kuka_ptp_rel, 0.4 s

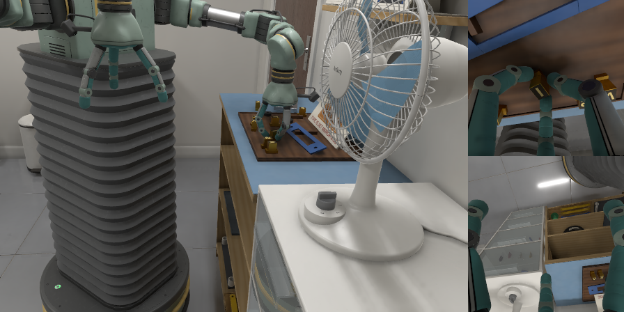R joints 98 54 -79 126 -120 126 120, 384 -241 199, 0 0 -100, 0 100 0, 142, tips 0 -82 147, 71 41 147, -71 41 147. L joints 81 34 -89 93 -131 105 -6, 529 170 32, 0 0 -100, 85 -53 0, 26, tips 0 10 147, 23 -13 147, -23 -14 147. Torso joints 362. Base. Camera 950 -710 391, -49 77 -41, 83 55 5

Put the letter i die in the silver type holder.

R: PTP_REL {A1 -0.01, A2 -0.03, A3 -0.03, A4 -0.07, A5 -0.02, A6 -0.01, A7 -0.04}
L: PTP_REL {A1 0.00, A2 -0.03, A3 -0.01, A4 -0.09, A5 0.03, A6 -0.02, A7 -0.05}
L: GRIP(0.5)
L: SET_thumb({thumb_x 0.0, thumb_y -1.5, thumb_z -1.5})
L: SET_index({index_x -8.1, index_y 4.4, index_z -1.8})
L: SET_middle({middle_x 7.2, middle_y 4.3, middle_z -0.9})
